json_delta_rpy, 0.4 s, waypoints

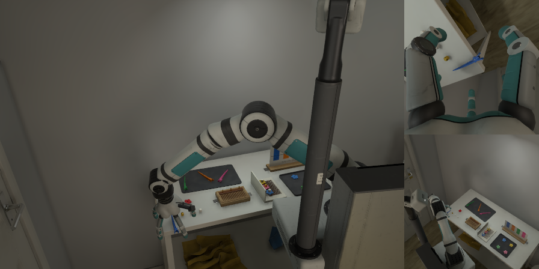R 288 569 855, 24 -13 -96, -15 97 -17, 147, tips 0 -79 147, 79 -25 147, 49 67 147, -49 67 147, -79 -25 147. Base. Camera -673 496 1733, 89 -5 -46, -8 -100 -4

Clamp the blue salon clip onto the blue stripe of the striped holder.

{"arm": {"position": {"x": -18.6, "y": -4.3, "z": 20.1}, "rotation": {"roll": 3.0, "pitch": -34.2, "yaw": -5.5}, "grip": 0.76, "thumb": {"thumb_x": 0.0, "thumb_y": 8.6, "thumb_z": 0.1}, "index": {"index_x": -16.5, "index_y": 4.9, "index_z": 0.0}, "middle": {"middle_x": -9.9, "middle_y": -14.4, "middle_z": 0.0}, "ring": {"ring_x": 10.4, "ring_y": -14.1, "ring_z": 0.0}, "little": {"little_x": 16.7, "little_y": 5.0, "little_z": 0.0}}, "base": {"forward": 0.0, "left": 0.2, "turn_left": 0.0}}
